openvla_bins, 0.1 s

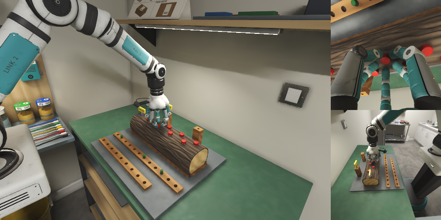R -32 63 839, 4 91 41, 49 -37 79, 30, tips 0 -23 146, 23 -8 146, 13 18 146, -14 19 146, -22 -7 147. Base. Camera 561, 4 -90 -43

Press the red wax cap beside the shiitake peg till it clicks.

125 118 131 128 128 128 52 128 128 128 128 128 128 128 128 128 128 128 128 128 128 128 128 128 128
